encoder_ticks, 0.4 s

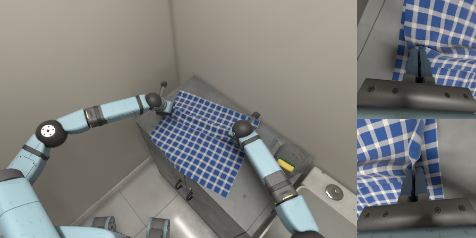R joints 98 86 -100 108 -104 75 54, 530 -595 966, 29 -13 -95, -50 -87 -3, 3. L joints 99 -20 -111 47 97 -53 48, 699 -266 966, 39 -29 -87, -40 -91 13, 2. Torso joints 223. Camera 78 -403 1839, 54 9 -84, 4 -100 -8
3163,3024,915,3271,870,2907,2661,3,3169,1825,784,2585,3149,1446,2595,2,223

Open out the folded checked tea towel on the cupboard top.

3146,3023,909,3277,912,2944,2635,4,3157,1804,780,2568,3163,1359,2510,0,223
